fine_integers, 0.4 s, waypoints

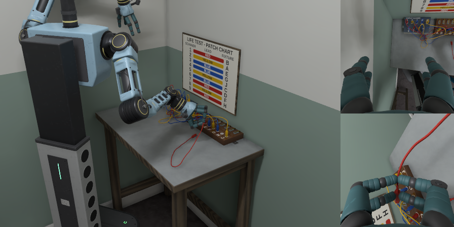R 258 -543 121, 16 -81 -57, -16 55 -82, 0, tips 19 -6 109, 19 8 109, -19 10 109, -19 -10 109. L 445 -62 500, 29 2 -96, -52 -84 -17, 112, tips 19 66 131, 19 -66 131, -19 -66 131, -19 66 131. Base. Camera -1132 -926 853, 84 34 -43, 37 -93 -2
25765,-54345,12135,-3365,27015,-14209,0,1857,-552,10897,1857,775,10881,-1857,1005,10879,-1857,-1021,10853,44544,-6154,49958,-28939,8480,-4162,11170,1855,6607,13106,1857,-6610,13103,-1857,-6610,13103,-1857,6609,13104,0,0,0

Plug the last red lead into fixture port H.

26618,-56754,14848,-13369,22451,-21417,9,1857,-301,10705,1857,357,10592,-1857,612,10641,-1857,-648,10632,44539,-6136,49973,-28944,8478,-4169,11170,1855,6610,13104,1857,-6609,13104,-1857,-6609,13104,-1857,6613,13102,-6,5,0
